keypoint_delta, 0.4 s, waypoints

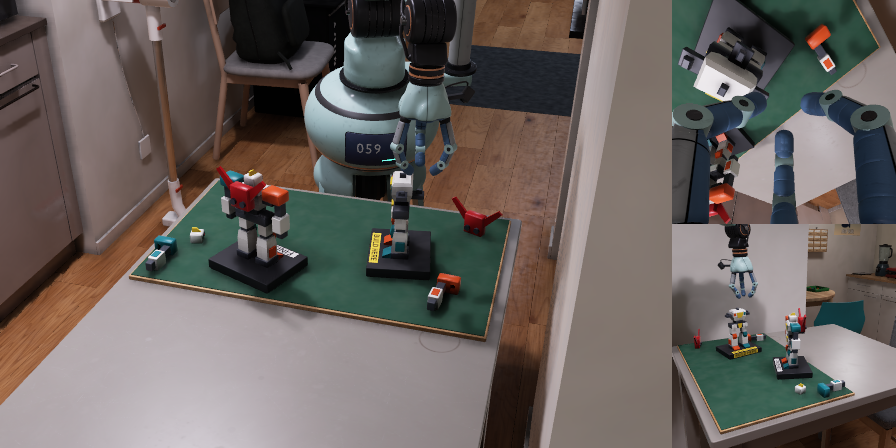R 149 611 1261, -1 100 -8, -2 -8 -100, 34, tips 0 -25 147, 21 12 147, -22 13 146. Base. Camera 1603, 0 50 86, 100 0 0

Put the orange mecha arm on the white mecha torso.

R524549469531501465465490480t500500500i501501500m500500500 B499499500
